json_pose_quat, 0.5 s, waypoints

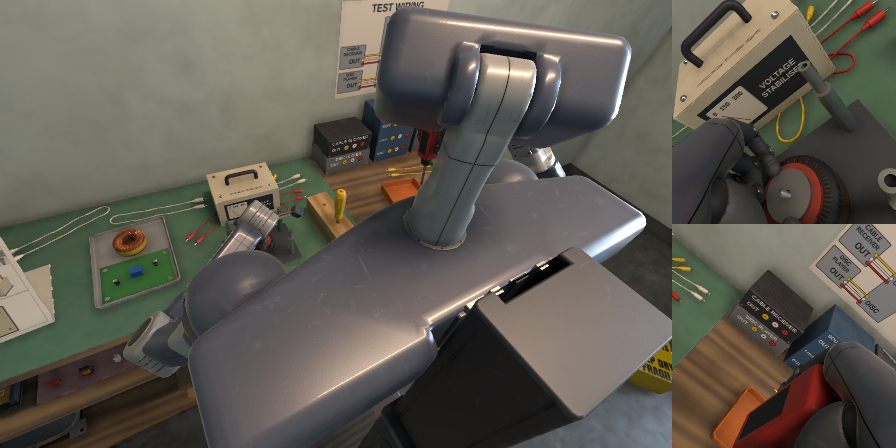R 396 -374 321, 0 0 -100, 100 0 0, 36, tips 15 13 124, 20 64 127, 3 64 127, -13 56 122, -28 56 109. L 493 80 44, 0 0 -100, -100 5 0, 23, tips 17 -20 107, 17 -72 108, 6 -44 67, -9 -40 60, -21 -39 54. Base. Camera -118 230 789, 57 -38 -73, -48 -87 8
{"right": {"position": [0.396, -0.374, 0.321], "rotation": [0.001, -0.707, -0.708, 0.001], "gripper": 0.036, "thumb": [0.015, 0.013, 0.124], "index": [0.020, 0.064, 0.127], "middle": [0.003, 0.064, 0.127], "ring": [-0.013, 0.056, 0.122], "little": [-0.028, 0.056, 0.109]}, "left": {"position": [0.493, 0.080, 0.044], "rotation": [0.000, 0.688, -0.726, 0.001], "gripper": 0.023, "thumb": [0.017, -0.020, 0.107], "index": [0.017, -0.072, 0.108], "middle": [0.006, -0.044, 0.067], "ring": [-0.009, -0.040, 0.060], "little": [-0.021, -0.039, 0.054]}, "base": [0.000, 0.000, 0.000]}

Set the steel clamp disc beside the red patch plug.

{"right": {"position": [0.396, -0.374, 0.322], "rotation": [0.001, -0.707, -0.708, 0.002], "gripper": 0.021, "thumb": [0.016, 0.049, 0.115], "index": [0.020, 0.041, 0.118], "middle": [0.004, 0.051, 0.121], "ring": [-0.013, 0.055, 0.122]}, "left": {"position": [0.494, 0.080, 0.068], "gripper": 0.008, "thumb": [0.018, -0.033, 0.103], "index": [0.019, -0.058, 0.103], "middle": [0.006, -0.044, 0.064], "ring": [-0.009, -0.041, 0.057], "little": [-0.021, -0.041, 0.051]}}
